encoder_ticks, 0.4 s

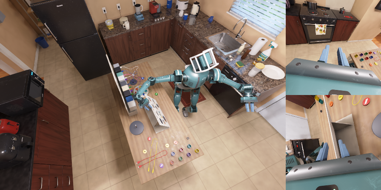R joints 124 76 -112 51 130 -104 -32, 433 -550 303, 24 59 -77, 34 -79 -50, 34. L joints 69 59 -25 113 54 -86 32, 540 345 438, 91 0 -42, 0 -100 1, 27. Torso joints 389. Base. Camera 1022 -518 1508, -53 -8 -84, -2 100 -8
3463,2909,774,2628,3524,869,1682,34,2836,2720,1768,3332,2664,1068,2417,27,389,0,0,2048

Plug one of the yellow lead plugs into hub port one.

3461,2920,775,2650,3520,880,1690,34,2837,2719,1768,3332,2664,1068,2417,27,389,0,0,2048
